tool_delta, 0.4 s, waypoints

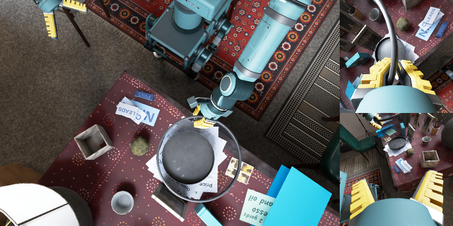R -310 699 413, 59 55 -59, -73 6 -68, 87. L 93 784 125, -42 84 -33, -3 35 93, 2. Camera 1064, 0 98 19, 100 0 0

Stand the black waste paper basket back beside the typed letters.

R500500500 L491509519502495500498
